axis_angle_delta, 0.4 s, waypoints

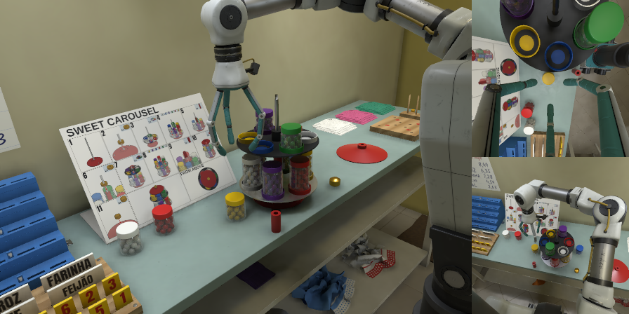R 489 120 202, -1 -1 -100, -90 43 0, 65, tips 0 -39 200, 34 19 199, -34 20 199. Base. Camera -123 618 527, 71 -57 -41, -65 -76 -6

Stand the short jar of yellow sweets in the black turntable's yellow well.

position: 0.6 0.9 -9.4; rotation: 0.27 -0.36 -0.89 1.4; gripper: 6.5; thumb: 0.0 0.0 0.0; index: 0.0 0.0 0.0; middle: 0.0 0.0 0.0
base: 0.0 0.0 0.0
